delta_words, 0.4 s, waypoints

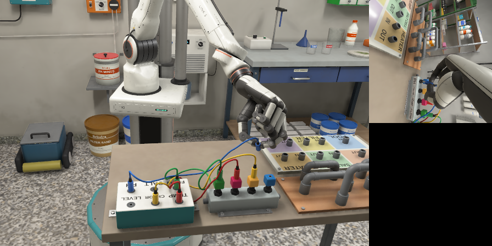R 209 424 737, -23 76 -61, 90 -7 -43, 0, tips 25 53 154, 26 79 156, 10 64 89, -15 61 80, -31 59 72. Base. Camera 547, 1 43 90, 100 -3 0

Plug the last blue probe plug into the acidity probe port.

R right 20 up 30 near 43 tipnear 16 cw 2 tipleft 7t502517491i503485491m500499501r500500500l501499501 B500500500
